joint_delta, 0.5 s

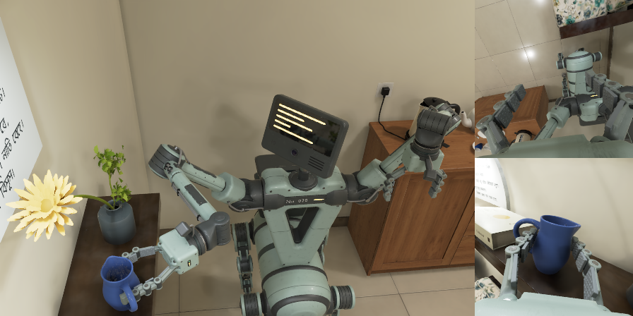R joints -20 138 35 91 -135 85 86, 620 -518 1319, 51 -86 0, -86 -51 0, 69. L joints -5 146 49 86 -29 115 -140, 356 215 1244, 0 0 -100, 0 -100 0, 116. Torso joints 276. Camera 1180 -340 2049, -79 8 -61, 10 100 0

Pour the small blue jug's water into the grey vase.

R500500500500500500500518
